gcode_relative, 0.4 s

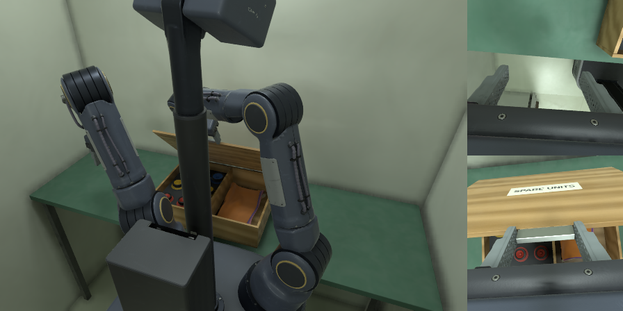R 384 171 349, 58 0 -82, 0 -100 0, 70. L 291 524 222, 0 0 -100, 1 -100 0, 90. Base. Camera -418 -210 846, 79 28 -54, 34 -94 0

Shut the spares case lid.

T1 G91 G1 X-36.0 Y-0.1 Z-39.4 A0.2 B3.9 C0.0 S63.9
